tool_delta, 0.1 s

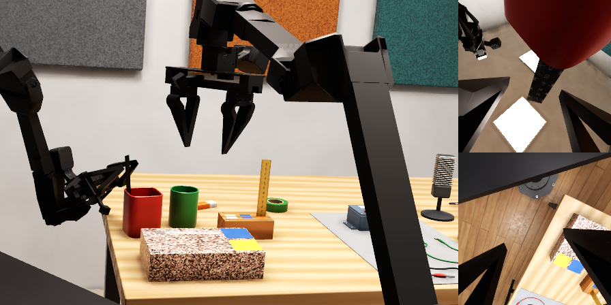R -16 186 943, 0 100 -5, -80 3 60, 66. L -183 319 1306, 73 -63 -26, 34 1 94, 58. Camera 451, 2 21 98, 100 -8 0

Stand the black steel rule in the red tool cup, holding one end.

R500500500500500500500 L489500495499504499508
